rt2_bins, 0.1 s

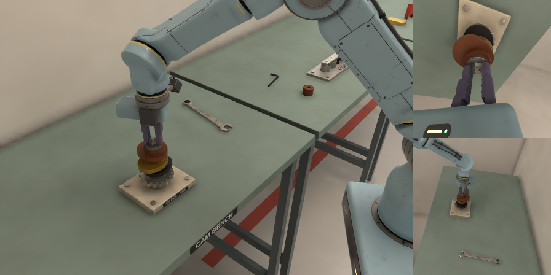R 619 -29 148, 0 0 -100, -100 5 0, 16. Camera 394 638 639, 14 -80 -58, -99 -17 0

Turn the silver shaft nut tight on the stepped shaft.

0 128 129 128 128 128 84 255
